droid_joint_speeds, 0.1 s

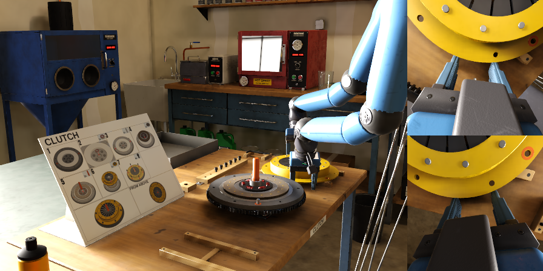R joints 39 20 54 13 -90 -143, 417 -423 838, -8 35 -93, 98 22 0, 60. L joints -47 3 76 12 -61 -34, 346 -126 836, 8 -34 -94, -97 -23 0, 59. Torso joints 839. Base. Camera 132 1307 1343, 36 -90 -23, -93 -37 -1

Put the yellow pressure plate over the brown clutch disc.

[0.10, 0.17, -0.22, 0.15, -0.24, -0.11, 0.36, 0.09, -0.21, 0.29, 0.26, 0.20, -0.19, 0.36, 0.002, 0.000, 0.000, 0.00]
